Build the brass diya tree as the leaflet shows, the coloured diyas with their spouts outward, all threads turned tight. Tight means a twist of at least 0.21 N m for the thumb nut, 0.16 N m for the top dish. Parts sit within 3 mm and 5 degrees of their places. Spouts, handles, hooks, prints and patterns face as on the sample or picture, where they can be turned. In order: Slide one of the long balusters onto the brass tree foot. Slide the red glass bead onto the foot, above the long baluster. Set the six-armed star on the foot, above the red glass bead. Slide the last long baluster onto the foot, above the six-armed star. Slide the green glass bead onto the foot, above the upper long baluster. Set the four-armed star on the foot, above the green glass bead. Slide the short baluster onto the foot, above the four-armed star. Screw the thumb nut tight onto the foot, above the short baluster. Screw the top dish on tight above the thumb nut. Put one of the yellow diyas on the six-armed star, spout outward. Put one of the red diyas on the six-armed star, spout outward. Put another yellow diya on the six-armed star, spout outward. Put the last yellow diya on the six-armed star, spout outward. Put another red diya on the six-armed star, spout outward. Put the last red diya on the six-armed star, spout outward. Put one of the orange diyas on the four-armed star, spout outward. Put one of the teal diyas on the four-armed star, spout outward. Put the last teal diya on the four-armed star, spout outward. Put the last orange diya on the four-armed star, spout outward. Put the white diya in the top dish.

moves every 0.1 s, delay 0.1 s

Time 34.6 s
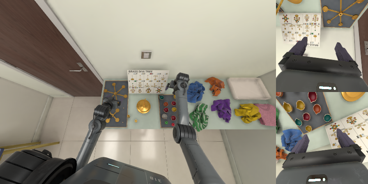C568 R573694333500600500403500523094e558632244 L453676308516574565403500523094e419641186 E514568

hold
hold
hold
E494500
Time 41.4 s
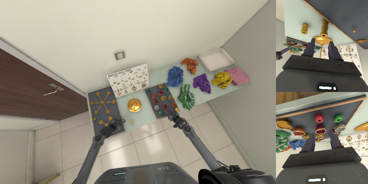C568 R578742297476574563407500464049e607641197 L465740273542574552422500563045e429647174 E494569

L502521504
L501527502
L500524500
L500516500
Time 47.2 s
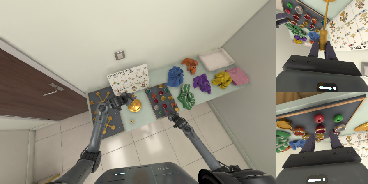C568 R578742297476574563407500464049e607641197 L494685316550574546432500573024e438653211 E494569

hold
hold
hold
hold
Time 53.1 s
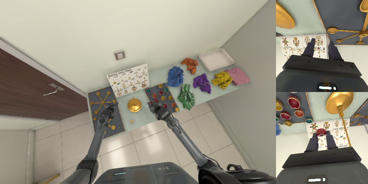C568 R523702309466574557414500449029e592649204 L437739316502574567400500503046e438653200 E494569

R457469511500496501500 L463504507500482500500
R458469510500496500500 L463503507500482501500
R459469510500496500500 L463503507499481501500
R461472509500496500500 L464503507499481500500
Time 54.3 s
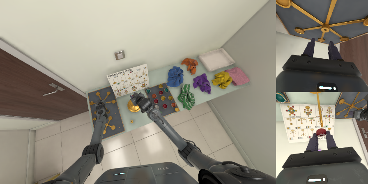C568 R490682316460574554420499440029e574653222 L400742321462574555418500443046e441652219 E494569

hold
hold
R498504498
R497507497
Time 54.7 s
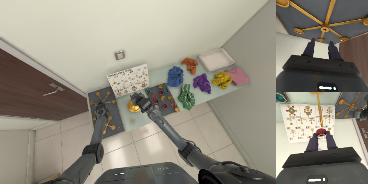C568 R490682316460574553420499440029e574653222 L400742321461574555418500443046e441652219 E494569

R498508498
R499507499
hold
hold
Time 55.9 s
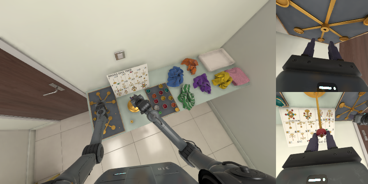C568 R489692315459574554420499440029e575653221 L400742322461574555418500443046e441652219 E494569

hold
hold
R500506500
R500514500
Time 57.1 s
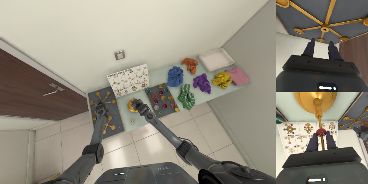C568 R489725315460574554420499440029e570653224 L400743321461574555418500443046e441652219 E494569

R501522499
R500513499
R500506500
hold
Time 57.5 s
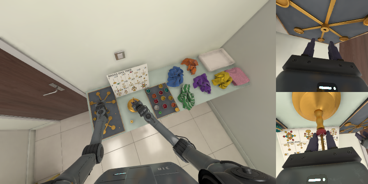C568 R489734315460574554420499440029e567653226 L400742321461574555418500443046e441652219 E494569

hold
L499505499
L499512499500500499500
L498520500
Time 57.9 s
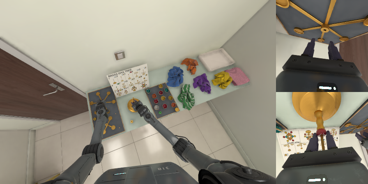C568 R489734315460574554420499440029e567653226 L400744321461574555418500443046e441652221 E494569

L498524501
L500521500
L501515499499500500500
L500508499
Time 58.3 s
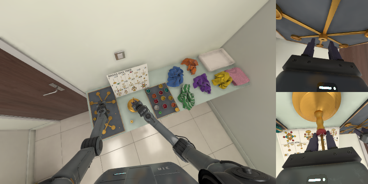C568 R489734315460574554420500440029e567653226 L399753321462574555418500443046e438649231 E494569

hold
hold
R500500500500499500517 L501500500500500500460
L501500500500500500460
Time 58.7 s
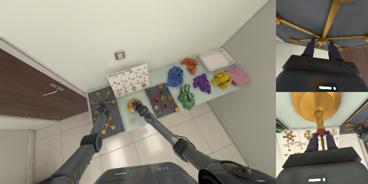C568 R489734315460574553420499440029e567653226 L399755321462575554418500442046e438648232 E494569

L500500500500500500460
L500500500
L500500500500500500460
L500500501500500500472
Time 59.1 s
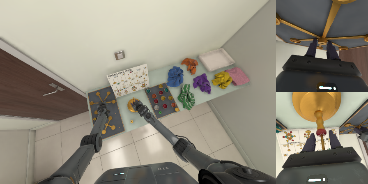C568 R489734315459574553420499440046e567653226 L399755321462575554418500442026e438648232 E494569

hold
hold
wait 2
R503497496 L500492500
R508493490 L500483501
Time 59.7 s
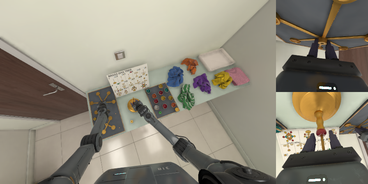C568 R490733315459574553420499440046e568653226 L399754321462575554418500442026e439649230 E494569

R514488481 L501469501
R520484476500501500504 L503455500501501500500
R531488475 L507447500501503500500
R539496479 L510445500501504501500
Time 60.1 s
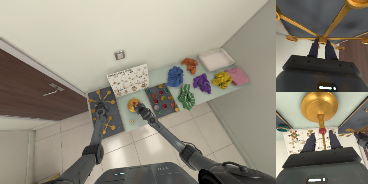C568 R500727305460574553420499440046e580653215 L401737320464576554417500444025e442653214 E494569

R544504486 L515444502502505501500
R547510492 L519446502502506501500
R547514493 L523449501501508500500
R547514493 L527451501501510500500
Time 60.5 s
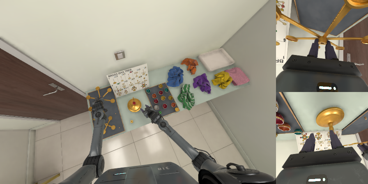C568 R518730301460574553420500440050e591650210 L408716320468575558413500451025e444654204 E494569

R547514493 L531453501501511501500
R547514494500501500500 L536456500501513501500
R547514494 L540460500501514500500
R546513493 L543463500501515500500
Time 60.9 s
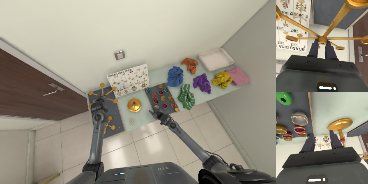C568 R541737298460574554419499441050e604644207 L425695319481575563404500471025e445653195 E494569

R544512494 L547466500501516500500
R537510495 L550470499501517500500
R526508496 L551474498501517500500
R516505497e508496502 L553478497501518500500
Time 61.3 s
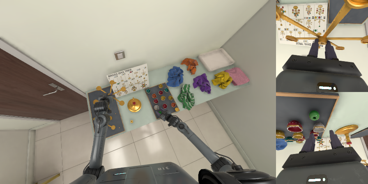C568 R558742295460574554419499441050e611641206 L447682319497575566400500496025e446653193 E494569

R508502500e505497502 L555483497501519500500
R503501501e501499501 L556488497501519500500
L556493496501519500500
L555498495500519499500
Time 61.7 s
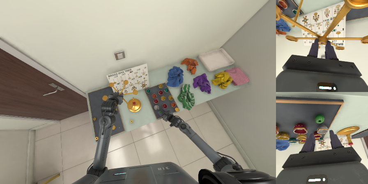C568 R560742295460574554419499441050e612640207 L472677317516575565403500525025e452653193 E494569

R500500500 L552502495500518499500
L546504496501515500500
L530508497501510500500
L513510499
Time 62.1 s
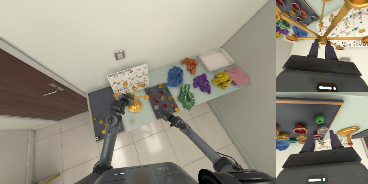C568 R560742295460574554419500441050e612640207 L490679315530574560411500545025e457652195 E494569

L503507500500501500500
L500502500500501500500
L500500500
hold
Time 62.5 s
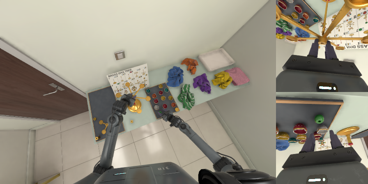C568 R560742295460574554419499441050e612640207 L492682315532574559412500547025e458652195 E494569

hold
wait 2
L500501500
L500505500
L499507500
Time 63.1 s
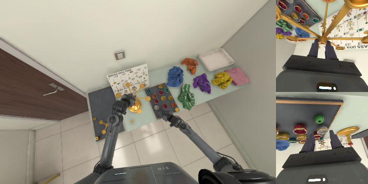C568 R560742295460574554419499441050e612640207 L492683315532574559412500547025e458652195 E494569

L499505500
L500503500
hold
hold
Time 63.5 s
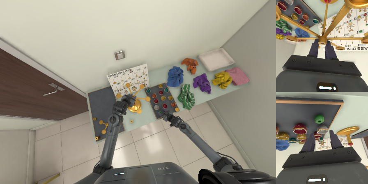C568 R560742295460574554419499441050e612640207 L492685315532574559412500547025e457652195 E494569

hold
hold
L499502500
L500506500
L500509500
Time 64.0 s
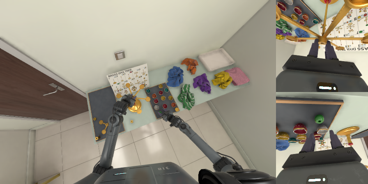C568 R560742295460574554419499441050e612640207 L492687315532574559412500547025e457652194 E494569

L500510500
L499509500
L499507500
hold
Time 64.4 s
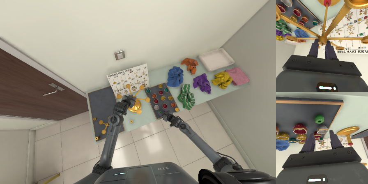C568 R560742295460574554419499441050e612640207 L492691315532574559412500547026e457653194 E494569

hold
L500500499
L500499498
L501499499
L501499501
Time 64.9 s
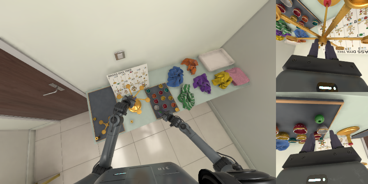C568 R560743295460574554419500441050e612640207 L492691315532574559412500547025e456653194 E494569

L501499502
L499499503
L498498502
L497498500
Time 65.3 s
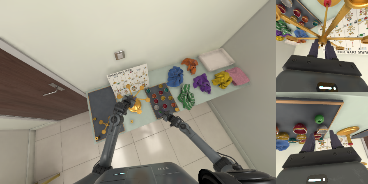C568 R560742295460574554419499441050e612640207 L492691315532575558412500547025e457653195 E494569

L498499500
L499500500
hold
hold
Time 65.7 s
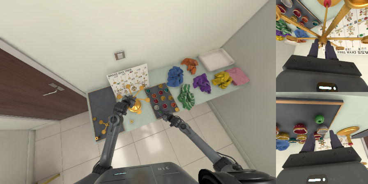C568 R560742295460574554419499441050e612640207 L492692315532574559412500547025e457653194 E494569

hold
L500506501
L500516500
L499529500
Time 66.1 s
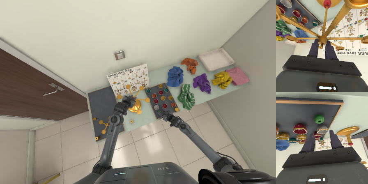C568 R560742295460574554419500441050e612640207 L492696315532574559412500547025e456653195 E494569

L500539500
L500545500
L499548499e501501508
L499544499
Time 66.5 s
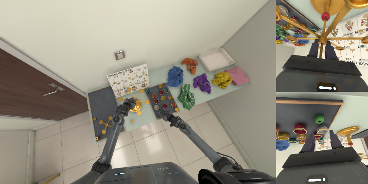C568 R560742295460574554419500441050e612640207 L492715315532574559412500547026e455653197 E494569

L499538500
L500526499
L500515499
L500506500
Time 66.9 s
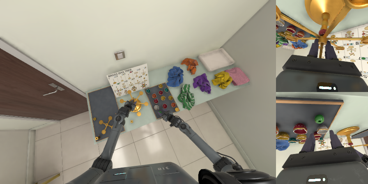C568 R560742295460574554419500441050e612640207 L492727315532574559412500547025e455653201 E494569

hold
hold
L500499500500500500516
hold
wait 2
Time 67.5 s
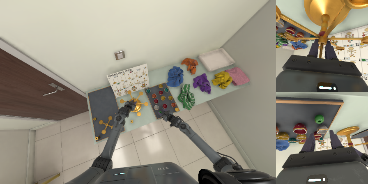C568 R560742295460574554419499441050e612640207 L492729315532574559412500547025e455653202 E494569

hold
hold
L499501498
L497497494
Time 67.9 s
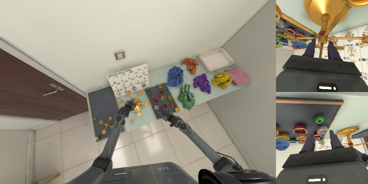C568 R560742295460574554419500441050e612640207 L492728315532574559412500547041e455653201 E494569

L493492488
L487487477
L480484469500500500504
L472488464
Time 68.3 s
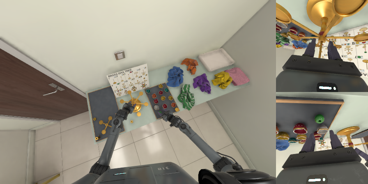C568 R560742295460574554419499441050e612640207 L487723306532574559412500547041e452653190 E494569

L466494463500499500500
L463502463
L461507465500499500500
L460509466e482489472
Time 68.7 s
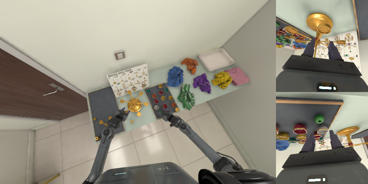C568 R560742295460574554419499441050e612640207 L471723289530575559411500546045e443649174 E494569

L460509466500499499500e483488474
L460509465
L460508466500499500500
L460509466
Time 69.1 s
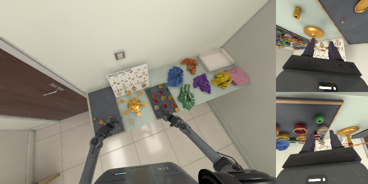C568 R560743295460574554419499441050e612640207 L453727273530574560411501545045e435643163 E494569

L461509465500499500500
L461509465
L460509466500499500500
L460509466500498500500
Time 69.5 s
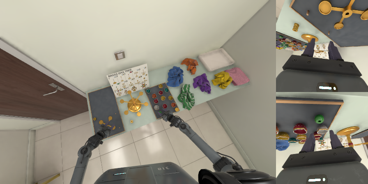C568 R560742295460574554419499441050e612640207 L436731258529574560410501543045e426636154 E494569

L460509466
L461509465500499500500
L461508466
L463508468500499500500
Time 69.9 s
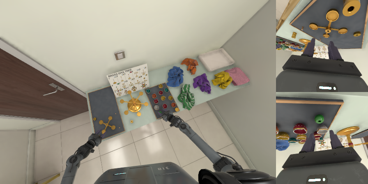C568 R560742295460574554419499441050e612640207 L421734244528574561409501542045e421632151 E494569

L466507472
L477505479
L485504487
L493503494
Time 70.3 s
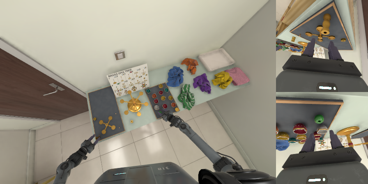C568 R560742295460574554419499441050e612640207 L407737232528574561409501541045e414627149 E494569

hold
L500500500
hold
hold
L500506499500499501500
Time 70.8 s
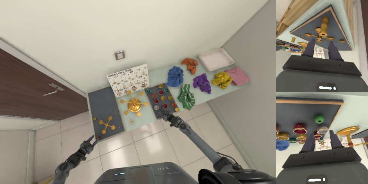C568 R560742295460574554419500441050e612640207 L407737231528574561409501541045e414627149 E494569

L500513498
L500521499
L499525500
L500522500
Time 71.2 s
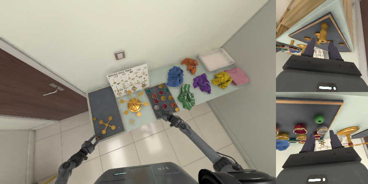C568 R560742295460574554419500441050e612640207 L407744231527574561408500540045e414630152 E494569

L500515500
L500508500
L500502500
hold
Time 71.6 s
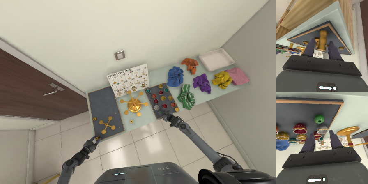C568 R560743295460574554419499441050e612640207 L407750231527574561409500540045e414634157 E494569

L500500500500500500460
L500500500500500500460
L500500500500500500460
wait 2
L500499500500500500470
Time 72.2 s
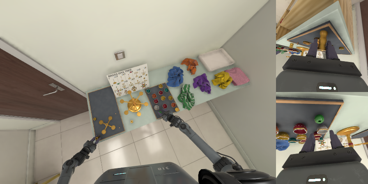C568 R560742295460574554419499441050e612640207 L407750231527574561409500540024e414634157 E494569

hold
hold
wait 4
L499493500
L500484501e503493488
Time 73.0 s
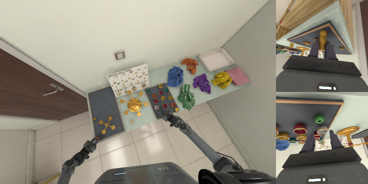C568 R560742295460574554419500441050e612640207 L407750231527574561409500540024e414634157 E494569

L504471504e505488481
L510462509500501500500e505484477
L520464518
L529469528501502499500
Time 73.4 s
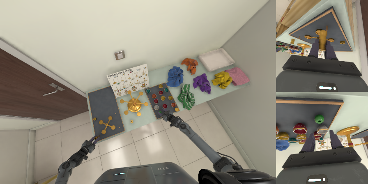C568 R560743295460574554419499441050e612640207 L409738233527575561409500541024e416629149 E494569

L534473533501502499500
L534474534500502500500
L535475533500503500500
L535475533
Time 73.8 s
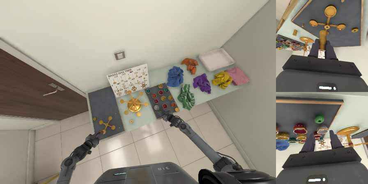C568 R560742295460574554419500441050e612640207 L424724249529575560410500544024e421629148 E494569

L535474533500502500500
L534474533501503500500
L534475533501503499500
L535475533500502499500
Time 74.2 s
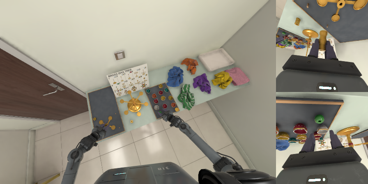C568 R560742295460574554419500441050e612640207 L438714262531575559412499547024e423633151 E494569

L535474533500502500500e512517520
L534474533500502500500
L534474533500502500500
L534474533501503500500
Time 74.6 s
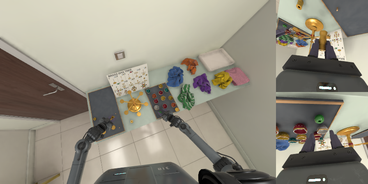C568 R560742295460574554419500441050e612640207 L455702278533575558413500550024e428642163 E494569

L535475533
L534475533500502499500
L534474533500503499500
L534474533500503500500e519514541
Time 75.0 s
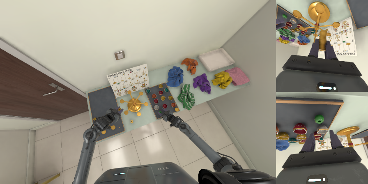C568 R560742295460574554419500441050e612640207 L470690293536574557415500553024e433650179 E494569

L535474533500502500500e523512541
L535475532500502500500e522509542
L532476531500502500500e521505540
L528480528500502500500
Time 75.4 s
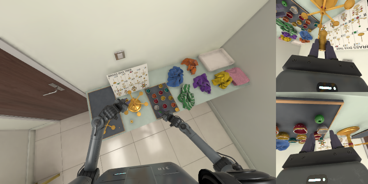C568 R560742295460574554419500441050e612640207 L485679308537574555417500556024e443654198 E494569

L519492518
L509503508
L503506502
hold
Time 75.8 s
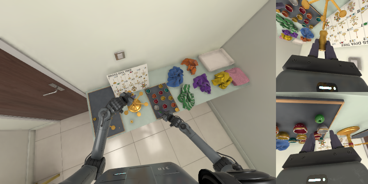C568 R560743295460574554419499441050e612640207 L492677315538575555418500557024e444654204 E494569

hold
L500500500
hold
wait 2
L500501500
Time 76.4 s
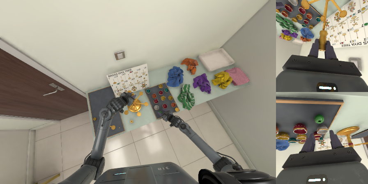C568 R560743295460574554419499441050e612640207 L492677315538574555418500557024e444654204 E494569

L500503500
L500505500
L500506500
L500505499
